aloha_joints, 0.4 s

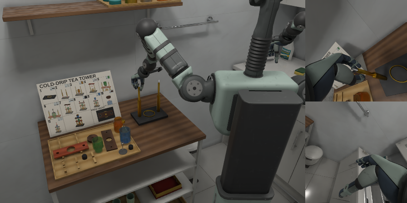R joints 163 52 57 126 75 -16 -20, 418 -237 428, 0 0 -100, 100 0 0, 81, tips 13 -10 103, 18 89 104, 3 90 105, -11 90 102. L joints 150 37 -3 114 39 12 7, 464 451 220, -1 1 -100, -69 -73 0, 20, tips 13 -23 105, 20 -56 105, 5 -56 105, -8 -34 55. Torso joints 757. Base. Camera -768 360 879, 85 1 -52, 1 -100 0
[2.624, 0.650, -0.053, 1.987, 0.676, 0.203, 0.119, 0.25, 0.013, -0.023, 0.105, 0.020, -0.056, 0.105, 0.005, -0.056, 0.105, -0.008, -0.034, 0.055, 2.851, 0.904, 1.002, 2.200, 1.309, -0.275, -0.349, 1.00, 0.013, -0.010, 0.103, 0.018, 0.089, 0.104, 0.003, 0.090, 0.105, -0.011, 0.090, 0.102, 0.757, 0.000, 0.000, 0.000]

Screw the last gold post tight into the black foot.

[2.320, 0.418, 0.157, 1.670, 1.114, -0.263, 0.950, 0.25, 0.013, -0.023, 0.105, 0.020, -0.055, 0.106, 0.005, -0.056, 0.105, -0.008, -0.034, 0.055, 2.853, 0.904, 1.003, 2.202, 1.310, -0.277, -0.347, 1.00, 0.013, -0.010, 0.103, 0.018, 0.089, 0.104, 0.003, 0.090, 0.105, -0.011, 0.090, 0.102, 0.757, 0.000, 0.000, 0.000]
